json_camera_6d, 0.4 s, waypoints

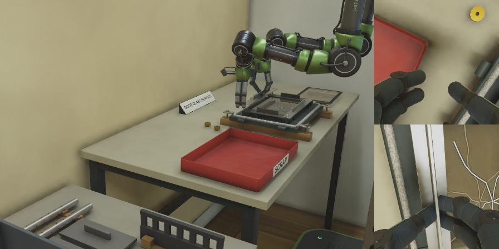R 327 -145 1874, 8 96 27, 85 7 -52, 0, tips 0 -7 144, 12 7 146, -12 7 146. L 207 -83 1628, -4 98 22, 21 -21 96, 25, tips 0 22 145, 12 -21 146, -12 -21 147. Base. Camera 578, 2 -95 -32
{"right": {"position": [0.327, -0.145, 1.874], "rotation": [0.519, -0.266, 0.812, 0.851, 0.074, -0.519], "gripper": 0.000, "thumb": [0.000, -0.007, 0.144], "index": [0.012, 0.007, 0.146], "middle": [-0.012, 0.007, 0.146]}, "left": {"position": [0.207, -0.083, 1.628], "rotation": [-0.978, -0.081, 0.192, 0.205, -0.206, 0.957], "gripper": 0.025, "thumb": [0.000, 0.022, 0.145], "index": [0.012, -0.021, 0.146], "middle": [-0.012, -0.021, 0.147]}, "base": [0.000, 0.000, 0.000]}

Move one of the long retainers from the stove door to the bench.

{"right": {"position": [0.208, -0.167, 1.973], "rotation": [0.519, -0.267, 0.812, 0.851, 0.074, -0.520], "gripper": 0.000, "thumb": [0.000, 0.023, 0.124], "index": [0.012, -0.020, 0.130], "middle": [-0.012, -0.021, 0.130]}, "left": {"position": [0.207, -0.083, 1.628], "rotation": [-0.978, -0.082, 0.192, 0.205, -0.206, 0.957], "gripper": 0.026, "thumb": [0.000, 0.022, 0.145], "index": [0.012, -0.021, 0.146], "middle": [-0.012, -0.021, 0.147]}, "base": [0.000, 0.000, 0.000]}
